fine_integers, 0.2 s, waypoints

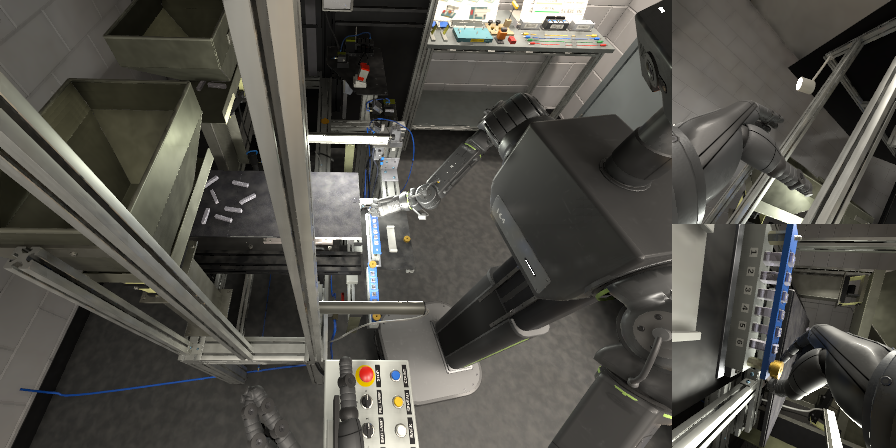R 261 -390 914, 34 -69 -64, 90 44 0, 16, tips 12 19 104, 13 59 105, 6 36 62, -9 33 56, -18 32 50. L 548 193 1457, 15 -98 13, -88 -19 -43, 81, tips 13 10 103, 18 -89 104, 3 -89 105, -11 -90 102, -24 -88 86. Base. Camera 533 235 1793, -11 -55 -83, -99 17 2
26132,-39041,91433,12339,19839,-5784,1618,1250,1908,10442,1263,5949,10498,562,3624,6230,-856,3340,5582,-1799,3242,5019,54792,19318,145659,10084,-13763,17238,8060,1263,1029,10332,1775,-8899,10427,332,-8948,10526,-1056,-9013,10209,-2364,-8787,8574,0,0,0

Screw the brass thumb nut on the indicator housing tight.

26177,-39046,91455,12498,19852,-5826,829,1258,2509,10443,1263,5549,10498,558,3634,6165,-863,3385,5539,-1730,3233,4840,54781,19319,145664,10075,-13764,17248,8060,1262,1028,10332,1775,-8898,10428,332,-8947,10526,-1057,-9014,10208,-2364,-8787,8575,4,10,8
